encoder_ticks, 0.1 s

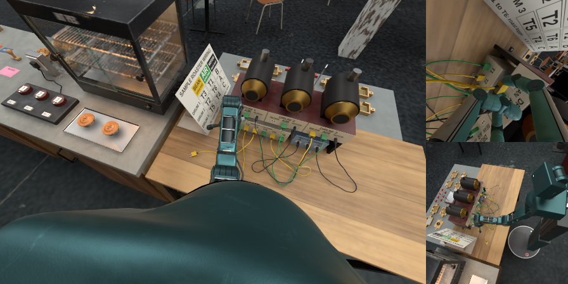R joints -13 27 81 -1 -107 14, 614 98 151, 66 -2 -75, 75 -1 66, 31, tips 0 30 106, 18 10 151, -18 10 150. Torso joints 834. Base. Head 19 60. Camera 93 22 852, 47 16 -87, 33 -94 0
1898,2359,2973,2041,825,2211,31,0,30,106,18,10,151,-18,10,150,834,0,0,2048,2266,2734

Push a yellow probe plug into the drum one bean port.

1907,2362,2962,2054,843,2200,16,0,30,105,2,1,142,-2,2,141,834,0,0,2048,2266,2734
